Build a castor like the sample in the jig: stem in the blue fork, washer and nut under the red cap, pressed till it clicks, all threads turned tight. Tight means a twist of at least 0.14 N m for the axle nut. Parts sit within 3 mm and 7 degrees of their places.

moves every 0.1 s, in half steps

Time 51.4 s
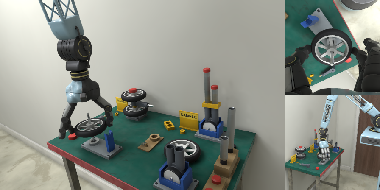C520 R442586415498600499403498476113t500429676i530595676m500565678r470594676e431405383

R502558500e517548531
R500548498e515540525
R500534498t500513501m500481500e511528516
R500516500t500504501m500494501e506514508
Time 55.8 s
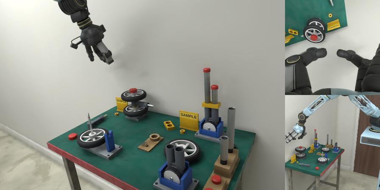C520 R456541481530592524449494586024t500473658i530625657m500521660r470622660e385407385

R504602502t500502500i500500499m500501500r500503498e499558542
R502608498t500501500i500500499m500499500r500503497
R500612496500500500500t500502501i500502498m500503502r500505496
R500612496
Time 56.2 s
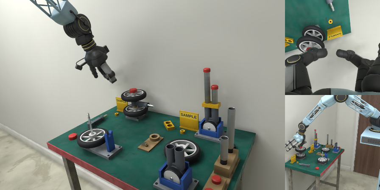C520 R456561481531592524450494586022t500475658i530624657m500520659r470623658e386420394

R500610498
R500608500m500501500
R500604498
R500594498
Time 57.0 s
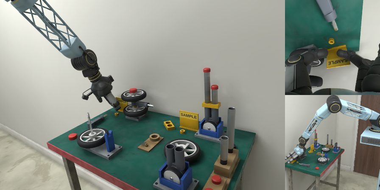C520 R456595481531592524450494586022t500476658i530624657m500521660r470625657e391442405

hold
hold
hold
R502512500
R502524500
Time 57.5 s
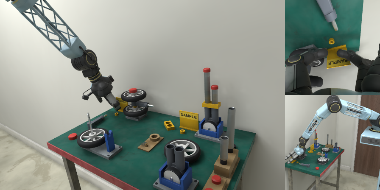C520 R456595481531592525450494586022t500476658i530624657m500521660r470625657e392443405

R502534500
R502534500
R500532500
R500524500
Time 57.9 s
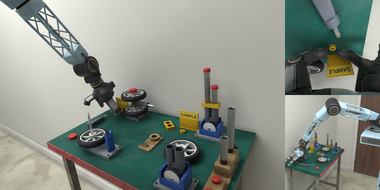C520 R456603481531592524450494586022t500476658i530624657m500521660r470625657e393448407

hold
hold
R500500500
Rt500502500m500498500
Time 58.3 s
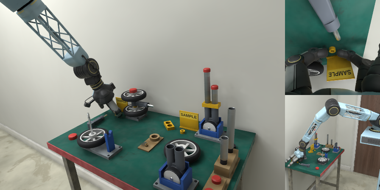C520 R456605481531592525450494586022t500476658i530624657m500521660r470625657e393449407

Rt500505500m500495500
hold
Rt500504500m500495500
Rt500504500m500495500
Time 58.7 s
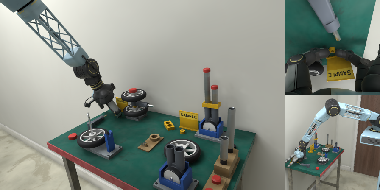C520 R456605481531592525450494586013t500480658i530624657m500517660r470625657e393450407

Rm500495500
Rt500499499m500498499
Rt500501498i500498502m500495497r500496503
Ri500496504r500494505
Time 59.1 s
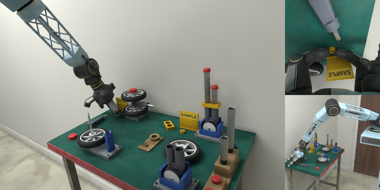C520 R456605481531592525450494586011t500480658i530624657m500515660r470624657e393449407

Rt500504498i500494505m500494497r500493506
Rt500505498i500492506r500492506
Ri500492506m500493497r500492506
Rt500506497i500492506m500492496r500492506
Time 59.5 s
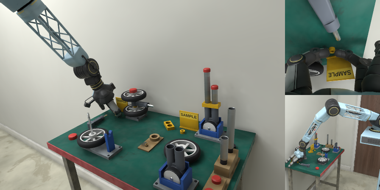C520 R456605481531592524450494586011t500480658i530616663m500515660r470615665e393449407

Ri500492505m500491496r500492505
Ri500492505r500492505
R500496498i500492505r500492505e492502500
R500480498i500493504r500492505
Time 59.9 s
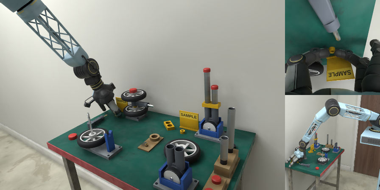C520 R456605481531592524450494586011t500480658i530608669m500515660r470607670e393449407

R498458494i500493504m500491495r500492505
R497434478i500492504r500494503
R493420460
R488418440i500494503
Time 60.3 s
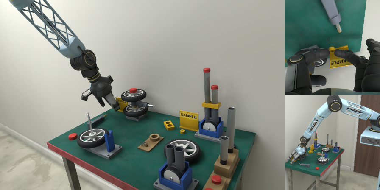C520 R456595478531592525450493586011t500480658i530600673m500515660r470598675e392437403

R485424425r500498501
R485432415
R483438409
R481444405
